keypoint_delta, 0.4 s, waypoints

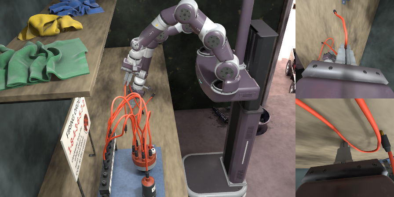R -163 989 1299, -36 90 -26, 59 0 -81, 1. L -155 711 1138, -37 93 -4, -93 -37 9, 6. Base. Camera 1831, -3 58 81, 100 6 0

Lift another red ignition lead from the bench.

R500507499498500505503500498 L522435497483490500470490499
